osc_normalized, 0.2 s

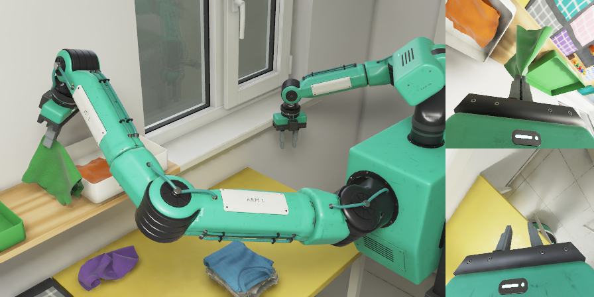R 682 -256 943, 0 0 -100, -50 -87 0, 34. L 622 639 1309, 37 26 -89, -57 82 1, 2. Base. Camera -459 1077 1907, 65 -58 -49, -67 -75 0

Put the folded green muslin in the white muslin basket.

[0.000, 0.000, 0.000, 0.000, 0.000, 0.000, 0.38, -0.017, -0.011, -0.010, 0.001, -0.001, -0.047, 1.00, 0.000, 0.000, 0.000]
